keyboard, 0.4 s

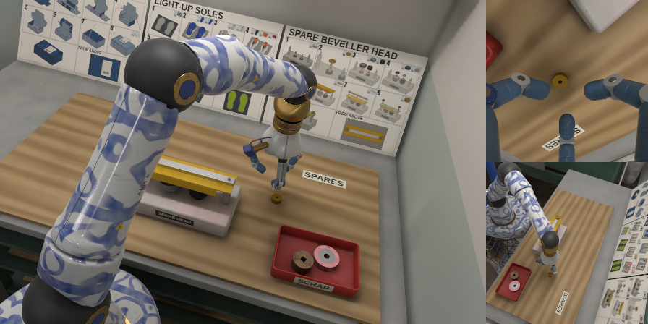R 150 624 638, -1 100 -1, -6 0 100, 39, tips 0 -28 133, 24 14 133, -24 14 132. Base. Camera 721, 9 67 73, 99 -13 0

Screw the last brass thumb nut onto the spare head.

> d19 f44 w1 q12 x1
